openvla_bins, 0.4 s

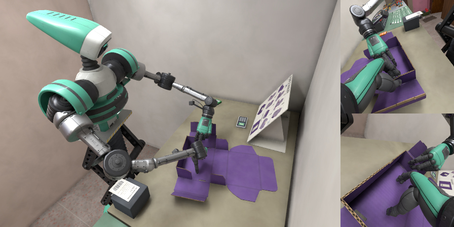R 137 254 1006, 13 82 55, 8 -56 82, 86, tips 15 -3 124, 24 97 125, 6 98 125, -10 40 66, -22 39 60. L 151 146 1098, -16 79 60, 24 -55 80, 0, tips 14 -41 123, 23 -53 125, 3 -54 126, -10 -43 56, -22 -42 51. Base. Camera 792, -10 -83 -55

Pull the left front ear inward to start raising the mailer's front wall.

128 128 128 128 128 128 188 128 128 128 128 128 128 128 128 128 128 128 128 128 128 128 128 130 129 128 128 128 1 126 146 136 130 120 131 126 115 135 128 128 128 128 128 128 128 128 128
